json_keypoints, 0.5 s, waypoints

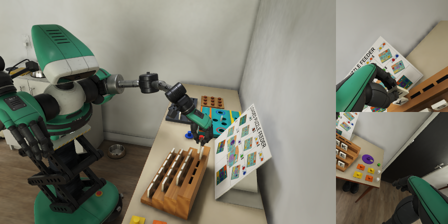R 438 -349 366, 0 0 -100, 100 0 0, 96, tips 15 -12 123, 21 106 124, 4 106 125, -13 107 122, -28 104 102. L 736 114 224, 6 11 -99, -98 -20 -8, 3, tips 16 -38 125, 24 -55 126, 7 -57 125, -10 -43 56, -22 -42 51. Base. Camera 972 -601 755, -42 77 -48, 86 51 7
{"right": {"points": [438.1, -348.8, 485.8, 379.7, -348.9, 366.0, 495.7, -348.8, 365.6], "thumb": [14.9, -12.0, 123.1], "index": [21.1, 105.6, 124.2], "middle": [3.9, 106.3, 125.3], "ring": [-12.6, 106.7, 121.6], "little": [-28.2, 104.4, 102.2]}, "left": {"points": [729.1, 101.1, 343.2, 724.9, 112.1, 223.3, 747.6, 116.8, 225.1], "thumb": [15.6, -37.8, 124.6], "index": [23.8, -55.3, 126.2], "middle": [6.6, -56.7, 125.3], "ring": [-10.4, -42.8, 56.1], "little": [-22.1, -42.3, 50.8]}, "base": [0.0, 0.0, 0.000]}

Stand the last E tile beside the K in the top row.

{"right": {"points": [437.5, -348.5, 486.3, 379.4, -348.5, 366.3, 495.4, -348.5, 366.2]}, "left": {"points": [735.4, 89.1, 295.2, 733.7, 100.4, 175.3, 753.2, 104.4, 177.1], "thumb": [18.1, -52.8, 119.6], "index": [22.0, -47.4, 123.4], "middle": [6.0, -50.5, 122.5], "ring": [-10.7, -42.3, 56.0], "little": [-21.5, -41.4, 51.5]}, "base": [0.0, -0.2, 0.000]}
